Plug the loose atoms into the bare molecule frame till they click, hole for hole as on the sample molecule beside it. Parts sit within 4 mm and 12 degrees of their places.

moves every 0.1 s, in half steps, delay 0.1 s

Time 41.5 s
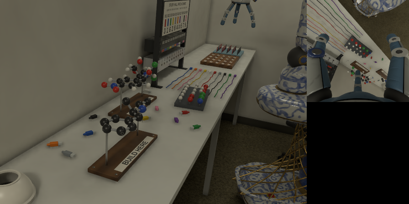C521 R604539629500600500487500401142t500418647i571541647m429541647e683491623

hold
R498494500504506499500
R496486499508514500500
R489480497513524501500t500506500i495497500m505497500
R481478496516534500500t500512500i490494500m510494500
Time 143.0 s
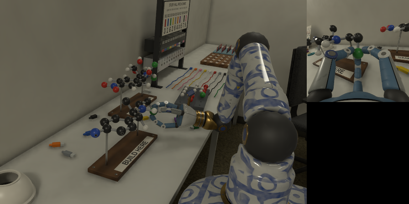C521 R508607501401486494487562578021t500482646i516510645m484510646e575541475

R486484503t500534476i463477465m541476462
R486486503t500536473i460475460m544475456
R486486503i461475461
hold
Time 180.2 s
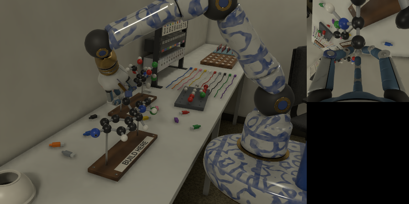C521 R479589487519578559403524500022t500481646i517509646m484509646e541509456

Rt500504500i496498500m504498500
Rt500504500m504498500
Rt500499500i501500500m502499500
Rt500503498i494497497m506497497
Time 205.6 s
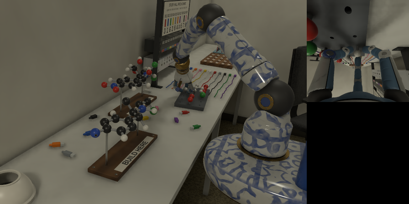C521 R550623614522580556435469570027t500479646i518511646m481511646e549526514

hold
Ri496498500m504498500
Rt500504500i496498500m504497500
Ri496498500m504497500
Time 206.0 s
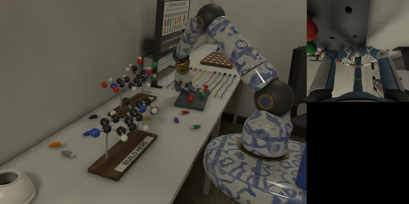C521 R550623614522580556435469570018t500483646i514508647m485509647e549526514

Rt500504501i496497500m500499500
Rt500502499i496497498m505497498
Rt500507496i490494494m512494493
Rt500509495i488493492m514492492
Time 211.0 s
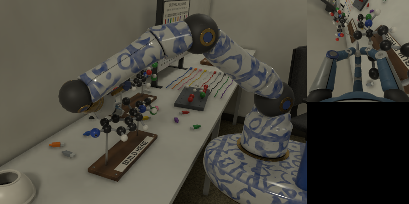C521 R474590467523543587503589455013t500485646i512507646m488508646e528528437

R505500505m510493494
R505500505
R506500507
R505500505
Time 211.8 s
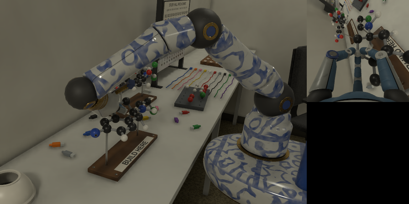C521 R476590469523544587502589454013t500485646i512507646m487507646e530525439

R508500506t500511495i487492492m514492492
R513500513t500519489i476486483m524486483
R516500517t500528481i468480471m535480469
R517500519t500530478i465478466m539478462
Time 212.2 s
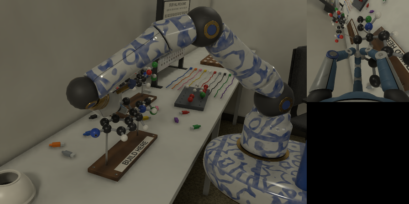C521 R477590470522544587503589454012t500486645i510507645m487508646e531524439

Rt500532476i463476460m541476457
Rt500532476i462475458m542475455
Rt500532476
hold
hold
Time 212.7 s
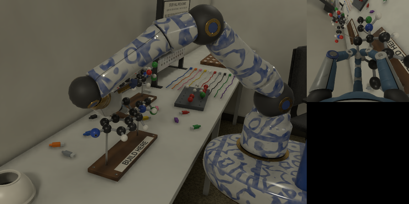C521 R478590470522544587503589454010t500488643i509508644m487508646e531523439

R508500508
R503500505
R500500500
R497500497
hold
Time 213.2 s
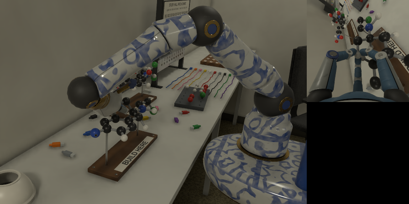C521 R477590470523544587503589454010t500488644i509508644m487508646e530524439

hold
R500500500t500526483i468480471m535480470
R500500502t500510495i487492492m514492492
Rt500499500i500500501m500500501
Rt500499500i501500500m499500500
Rt500499499i501501499m499501499
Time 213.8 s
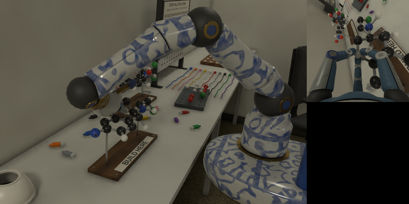C521 R477590470523544587503589454013t500486645i511508645m486508647e530525439

Rt500499499i501501499m499501499
Rt500498499i501501499m499501499
Ri501501500
R499496496t500499500
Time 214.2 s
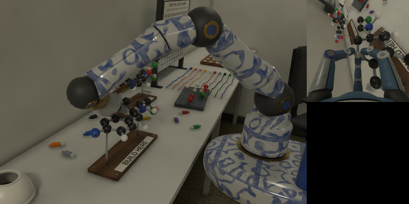C521 R477590470523544587503589454018t500483644i513509645m485509646e530524439

R497492486t500501500i502501500m499501500
R497486478500502502500t500500501i503501501m498501500
R495480472501506504500t500499501
R504466483502512510500t500497502i503500501
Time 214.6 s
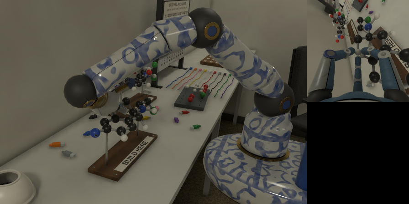C521 R476588467523544587501589454021t500483644i515510645m483510646e530525438

R516448500505518519500t500497502i503500501m499500501
R533436527508526527500t500497502
R547436557512530532500t500498501
R557446581512534534500
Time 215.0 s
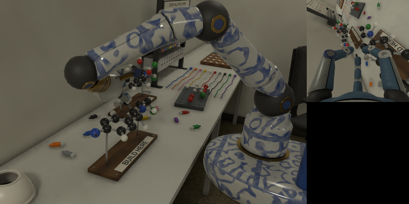C521 R482576469530545584479589460025t500480646i518510646m482511647e534521439

R560460595513534536500t500499500
R558476603515534536500
R559488609515534536500
R558498614515534536500
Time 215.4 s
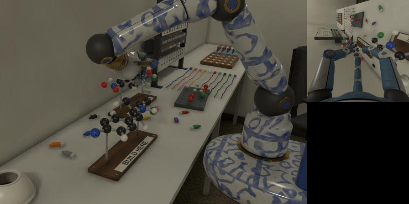C521 R495569490538545581448582479026t500479647i518510646m482510647e543509447

R558506614517534535500
R556512614516534533500
R554518614516532533500
R552526615517532535500
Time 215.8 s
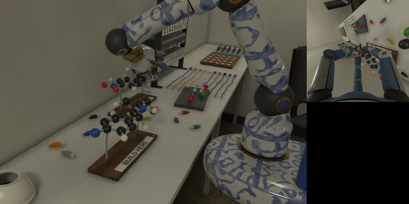C521 R508571515546547575425567505026t500479647i518510646m482510647e549504456

R552530613519532535500
R552534613518532533500
R551538611518532533500
R549540612518532533500
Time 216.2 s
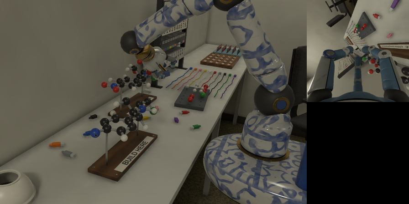C521 R520578539553550569416544533026t500479647i518510646m482510647e549504464

R549542612518532533500
R549546610519530535500
R549550608519532535500
R548552606518532533500
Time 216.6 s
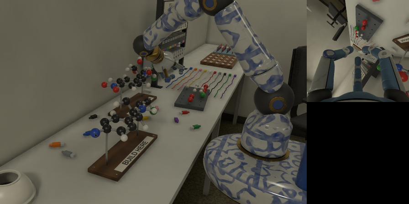C521 R531588563557554562420516558026t500479647i518510646m482510647e543508474

R546554604518532533500
R547556602518534533500
R549558599518534533500
R547558594518532531500
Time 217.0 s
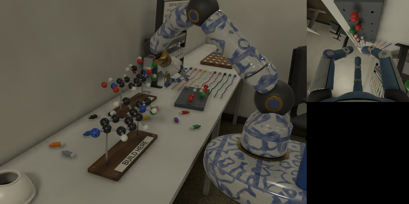C521 R542600585559560554439489578026t500479647i518510646m482510647e537518488

R543556584515530527500
R538550573512528526500
R535544559511524522500
R529538544510518516500
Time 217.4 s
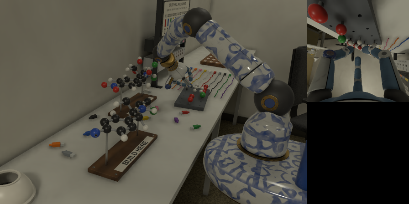C521 R552612602559566547463470588026t500479647i518510646m482510647e537529504

R524532529507512513500
R516520517504508507500
R506508507
hold
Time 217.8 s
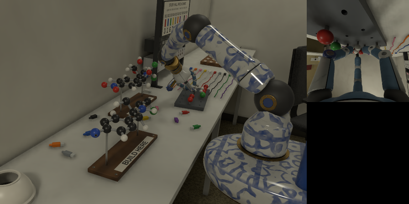C521 R556617608558568544474464590026t500479647i518510646m482510647e538535511

R500500500
hold
R502502501
R507508504
R513514509
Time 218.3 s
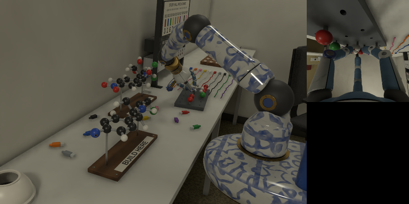C521 R556618608558568545474464589026t500479647i518510646m482510647e538535512

R515516511
R514516509
R512512507
R508508506
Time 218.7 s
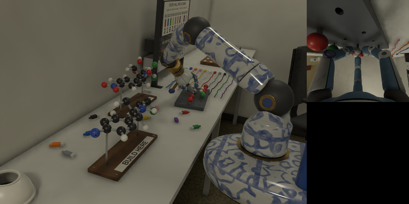C521 R559621610558568545474464589026t500479647i518510646m482510647e539537514

R505506505
hold
hold
Rt500503500i499499501m503498500
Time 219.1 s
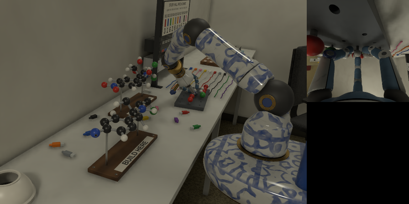C521 R560623611558568545474464589026t500479647i518510646m482510647e539538515

Rt500505500i497498501m505497500
Rt500505500i496498500
Rt500505500i495497500m505497500
Rt500505500i495497500m505497500
Rt500501500i495497500m501500500
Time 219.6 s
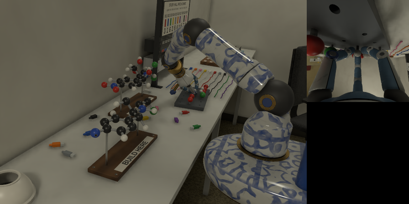C521 R560623611558568545474464589017t500484647i514508647m486508647e539538515

Rt500502499i498499499m504498498
Rt500507496i492496495m510494494
Rt500511495i488493493m515491492
Ri488493493m514492492
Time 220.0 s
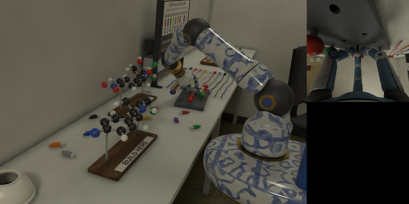C521 R560622611558568545474464589014t500485647i513507647m487508647e539538515

Rm513492493
R500500500
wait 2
R500490500
R500478500
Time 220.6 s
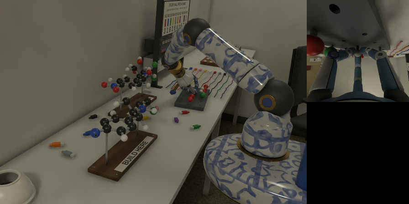C521 R560623611558568545474464589013t500486646i512507647m488507647e539538515

R500466498497498503500
R494458493491496504500
R483450479481492505500
R471442466473488507500t500510495i487493492m513491492
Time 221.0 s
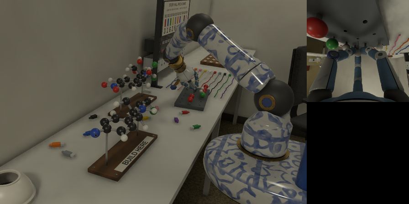C521 R560616610556570543473466590013t500486647i512507647m488507647e542533514

R457436449469484507500t500511494i486492491m515490491
R446438437465482508500t500513494i485491491m516490490
R438444429461480509500t500513493i484491490m517489489
R435450427461478509500
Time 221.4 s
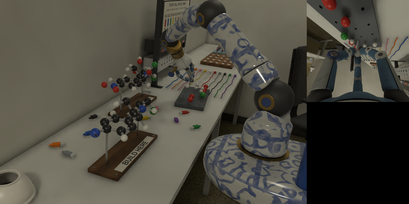C521 R550603600547582533463485592012t500486646i512507646m487507647e549521510

R432456424463476509500
R432464422464476511500
R431470420464474511500
R431474420464474511500
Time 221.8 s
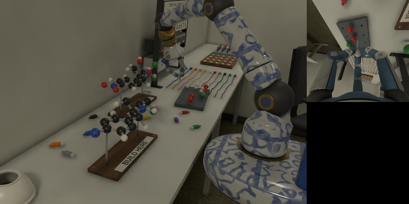C521 R535594583536592516447506585012t500486646i512507646m488507647e553515505

R429478418464474511500
R429482418464472511500
R431486418465472510500
R430488416465472510500
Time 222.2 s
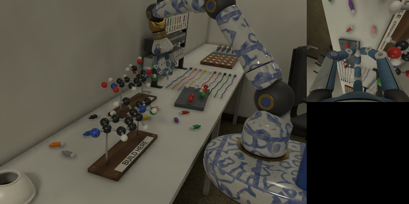C521 R520588564527596498430521568012t500486646i512507646m488507647e553514504

R430492414464472513500
R430496414464472513500
R432498414466474512500
R431500412466474514500
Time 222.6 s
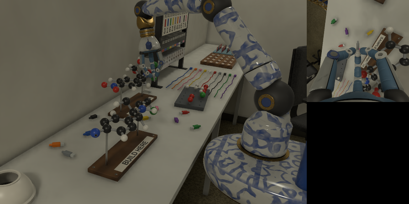C521 R504586545522595479415529544012t500486646i512507646m488507647e549516504

R435504409464474515500
R435506409463474515500
R438508406463476515500
R442510403465478517500
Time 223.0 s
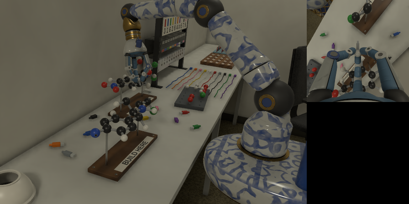C521 R490586525518590460406527519012t500486646i512507646m488507647e544521504

R451510407465480517500
R461510413466484514500i485490491m517490490
R471510423472488513500
R484508432476490512500
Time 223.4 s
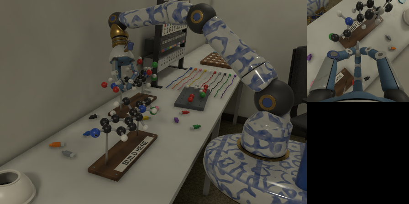C521 R479588505516579441402518498012t500486646i512507646m488507647e539526504

R496504448481494509500
R504502464487496505500
R504502481493498504500t500511495i487492492m515491491
R502500493t500509496i489493494m512492493
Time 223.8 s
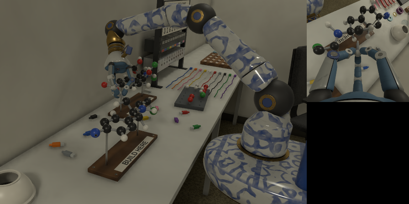C521 R477589493515571431401511490012t500486646i512507646m488507647e539525504

hold
R500500500
hold
hold
R502500493
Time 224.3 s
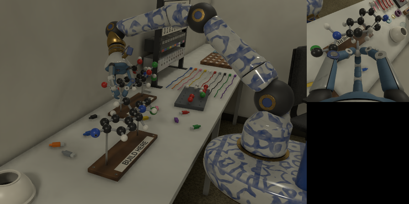C521 R477589492515571431401510490013t500486646i512507646m488507647e540525504

R505502488
R503502489
R502500493
R503498495
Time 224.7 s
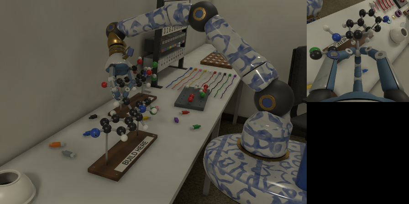C521 R478590490515571431401510490013t500486646i512507646m488507647e540524503

R504498493
R504500493
R502500493
hold
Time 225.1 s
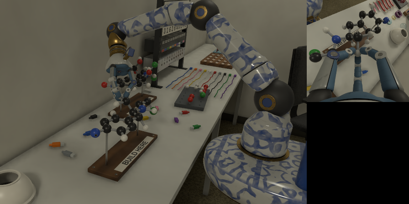C521 R479589488515571431401510490013t500486646i512507646m488507647e541523503

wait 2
Rt500505498i494496497m506496497
Rt500500499i499500500m501500500
Rt500499500i501500500m499500500
Rt500499500i501501500m499501500
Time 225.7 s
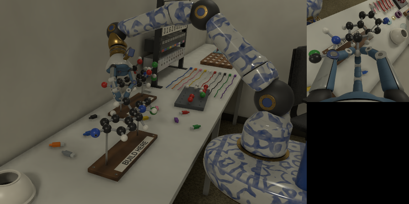C521 R479589488515571431401510490015t500484647i513507647m487508647e541522502

Rt500498500i502501500m498501500
Rt500497500i502501500
Rt500495500i505503500m495503500
Rm496502499
Rt500498500
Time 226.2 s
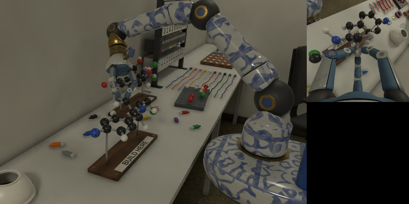C521 R479589488515571431401510490021t500481647i516509647m484509647e541522502

hold
hold
hold
R499492506
R497484515
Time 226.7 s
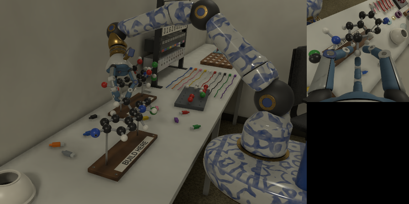C521 R479589488515571431401510490027t500479647i519511647m481511646e541522502

R498480517504500501500
R497480515511500502500
R498476511519502502500
R501474504528504504500
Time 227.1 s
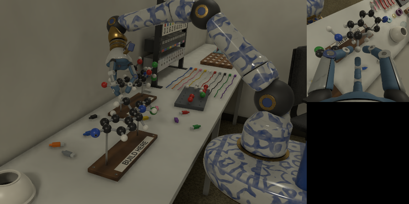C521 R478585492514575435401510491027t500479647i519511647m481511646e542522502

R501476496534504504500
R502478491536504504500
R502482489538504505500
R503486489538504505500
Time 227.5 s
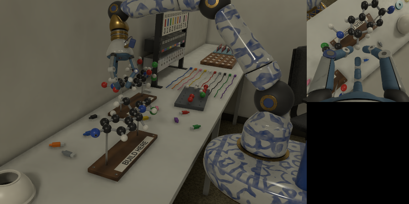C521 R478581491510589455400509496027t500479647i519511647m481511646e546512493

R505490485536504506500
R503496485537504508500
R505498485537504508500
R505502485532504507500
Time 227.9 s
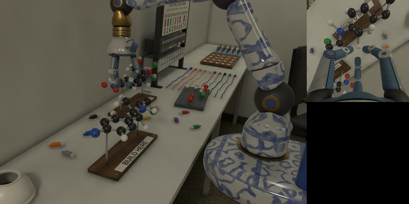C521 R479580489504598482400504501028t500479647i519511647m481511646e553504482

R503508487526504504500
R502512489519502504500
hold
R501502498502500501500
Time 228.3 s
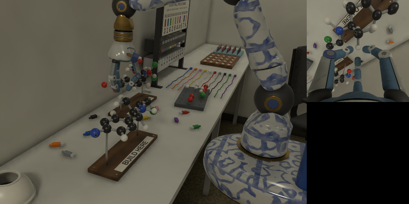C521 R480582487500600500400500504028t500479647i519511647m481511646e557500475

hold
R500500500
hold
R500508502
R500516500
